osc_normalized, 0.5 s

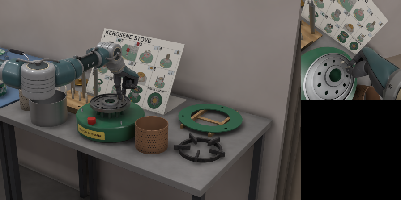R 544 -479 130, -3 1 -100, 100 2 -3, 0, tips 15 34 125, 17 52 126, 6 44 66, -10 41 59, -22 41 54. Base. Camera -741 -1520 840, 75 53 -40, 58 -81 1

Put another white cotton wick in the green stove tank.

[0.000, -0.001, -0.013, 0.000, 0.000, 0.000, 1.00, -0.006, -0.040, 0.011, -0.003, 0.018, 0.006, 0.000, 0.000, 0.000, 0.000, 0.000, 0.000, 0.000, 0.000, 0.000, 0.000, 0.000, 0.000]
